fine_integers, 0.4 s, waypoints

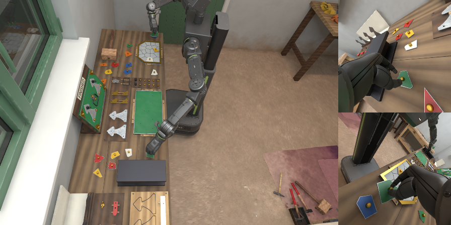R 362 -263 78, 0 0 -100, -43 90 0, 1, tips 13 29 105, 14 48 106, 6 37 54, -8 36 48, -18 35 44. L 232 818 48, 0 -1 -100, -65 -76 1, 10, tips 12 -24 105, 13 -55 105, 5 -37 62, -8 -34 55, -18 -33 50. Base. Camera 206 1384 1251, -4 -58 -81, -99 -10 11
36231,-26326,7760,-6875,30633,35,72,1329,2931,10458,1399,4811,10614,575,3715,5427,-831,3590,4805,-1793,3510,4377,23184,81823,4763,29432,-10800,48,969,1249,-2355,10450,1278,-5495,10541,504,-3674,6232,-791,-3379,5548,-1793,-3257,4974,0,0,0

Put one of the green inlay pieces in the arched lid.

36239,-26352,7752,-6883,30642,7,1,1467,3839,10168,1523,3832,10292,571,3712,5491,-837,3607,4779,-1763,3512,4374,23065,82024,1837,29438,-10803,30,985,1231,-2388,10463,1263,-5544,10549,501,-3641,6245,-789,-3373,5546,-1762,-3274,5041,1,-2,0
